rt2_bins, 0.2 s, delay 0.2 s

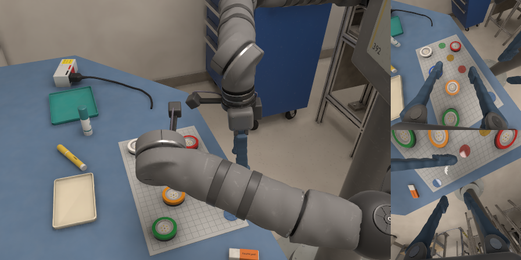R 468 132 118, -11 1 -99, -10 -99 0, 43. L 604 110 111, -15 -71 -68, -93 33 -14, 70. Camera 631 710 692, -8 -76 -64, -99 10 0

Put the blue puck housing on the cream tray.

0 133 145 113 129 130 124 167 144 123 119 114 141 149 110
